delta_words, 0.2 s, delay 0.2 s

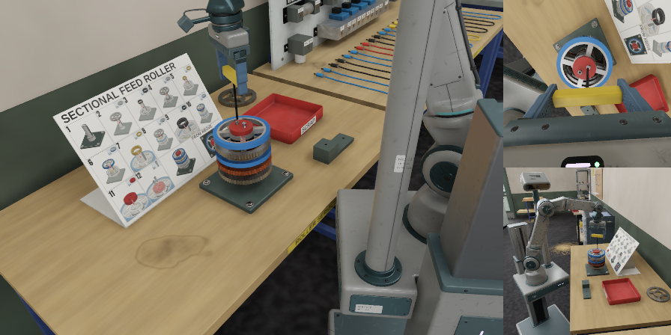R -70 390 863, 1 100 -1, -44 1 90, 89. Base. Camera 682, -4 59 80, 100 7 0

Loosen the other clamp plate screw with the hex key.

R left 2 down 1 cw 51 close 10 B500500500
